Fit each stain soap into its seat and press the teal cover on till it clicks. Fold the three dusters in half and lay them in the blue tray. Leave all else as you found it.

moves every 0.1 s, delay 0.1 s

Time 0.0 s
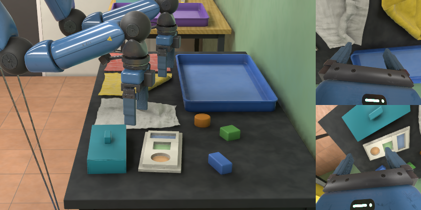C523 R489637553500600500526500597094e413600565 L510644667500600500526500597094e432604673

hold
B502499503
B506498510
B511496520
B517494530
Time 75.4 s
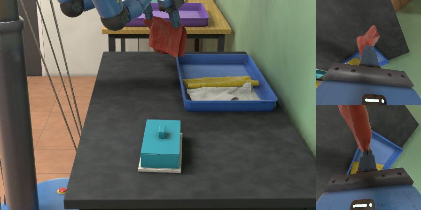C523 R524628760524595517571470563002e466602690 L496628792527595485574490566002e418607766

R533500505497485493500 L517500487494485500500
R533500505497485493500 L519500486494485499500
R533500504497486494500 L520500486494485499500
R533500505497486494500 L522500486494486499500
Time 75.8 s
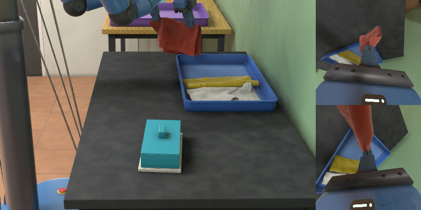C523 R540628762530594519549468581002e475597693 L505628786531593481554499584002e422606765

R534500505496486493500 L524500485495486499500
R536501505496486493500 L526500485495486499500
R536501505496487493500 L528501485494486499500
R536501505495487493500 L530501484494486499500
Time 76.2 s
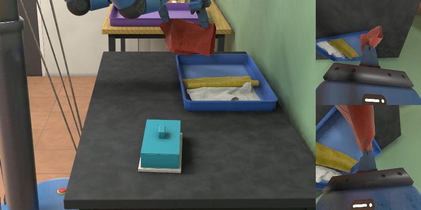C523 R554628764533592520531469590002e480592696 L514628780535592481538505593002e425605764

R536501505494487492500 L530502484494486499500
R535501505495487492500 L530502485495486499500
R534504505495488493500 L530504485495487499500
R531510505495489494500 L529510485495488499500
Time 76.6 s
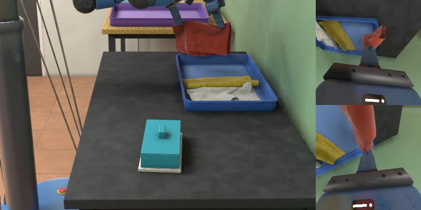C523 R570629767539590520509475596002e489584700 L528629773540590481517513598002e432602762

R526517503496490495500 L525517486495490499500
R516525495498494496500 L514525486497494499500
R505529487499498498500 L504529484
R500526481 L499526481
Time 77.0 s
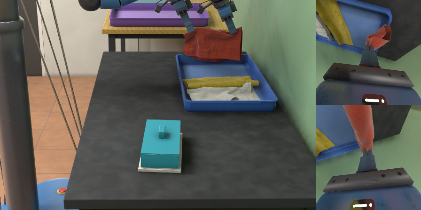C523 R581637767542588520494480598002e496576703 L538637766543588481503520598002e436600760

R500522478 L498522478
R500520477 L498521477
R500521477 L499521477
R501521477 L500521477
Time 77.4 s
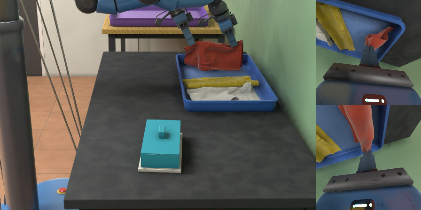C523 R581647758543588520494481598002e494582697 L538647757544588481503519598002e434602757

R501521477 L499521477
R501520477 L499521477
R500520477 L499521477
R500520477 L499521477
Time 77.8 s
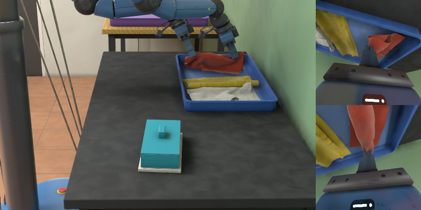C523 R581658747543588520494481598002e492588690 L539657746544588481503520598002e433602752

R500520477 L498520478
R501517481 L499517482
R501512486 L499513486
R501506493 L499507493
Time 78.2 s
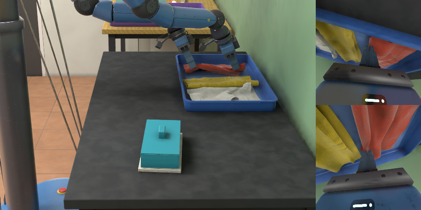C523 R581666738543588520494481598002e491591685 L539665737544588481503520598002e434602749

L498502498
hold
hold
R500500500500500500536 L499500501500500500536
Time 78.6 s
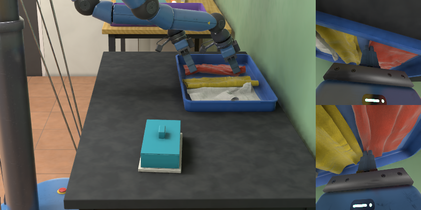C523 R581667737543588520494481598002e491591685 L539667735544588481503519598002e434602749

hold
hold
hold
hold
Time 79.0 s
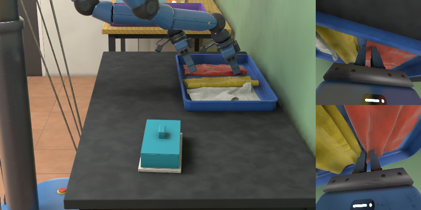C523 R582667737543588520494481598024e491591685 L539667736544588481503520598026e434602749

hold
R499498500 L500498500
R498490499 L498490500
R495481498 L495481501
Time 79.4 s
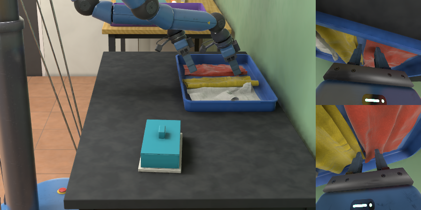C523 R581666737543588520494481598038e491591685 L539666736544588481503520598038e434602749

R492469496 L491469503
R488460494 L488460504
R484455492 L483456504
R481456490 L479456504
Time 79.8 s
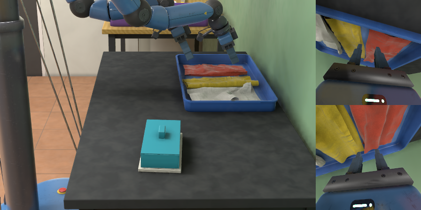C523 R576649734543588520494480598038e483598680 L533649737544588481503519598038e428605750

R477459486 L473459504
R472463483 L467463503
R466470480 L460471502
R463477477 L456477502
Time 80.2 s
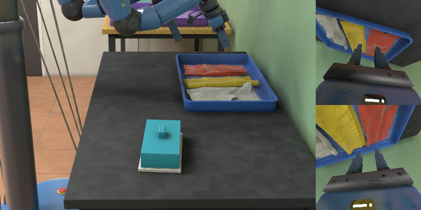C523 R566634728543588521494480598038e476603676 L521634739544588481503519598038e421608750

R462485476 L455485501
R464492478 L458492500
R473497483 L468497500
R483500488 L479500500
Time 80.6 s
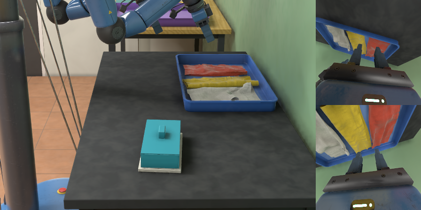C523 R550628718543588521494480598038e464608669 L503628739544588481503519598038e406611750

R492501494 L490501500
hold
hold
hold
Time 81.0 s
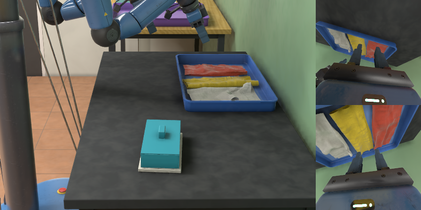C523 R547629716543588520494481598038e460610666 L499628739544588481503519598038e401612750

L499500500
hold
hold
hold
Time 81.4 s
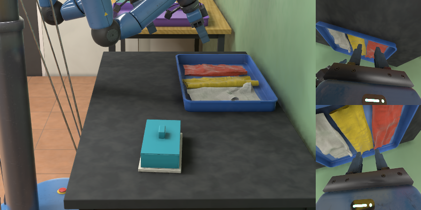C523 R547628716543588520494481598038e460610666 L499629739544588481503519598038e401612750

hold
hold
hold
hold
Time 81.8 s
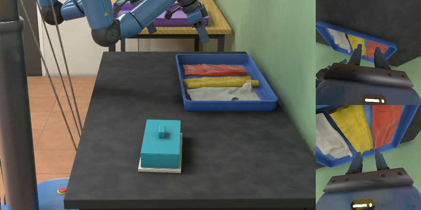C523 R547629716543588520494481598038e460610666 L499629739544588481503519598038e401612750

hold
hold
hold
hold
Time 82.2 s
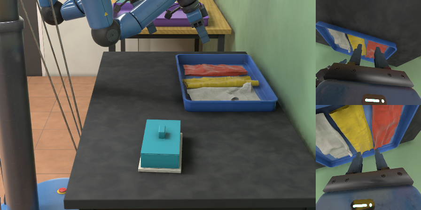C523 R547629716543588520494481598038e460610666 L499629739544588481503519598038e401612750

done
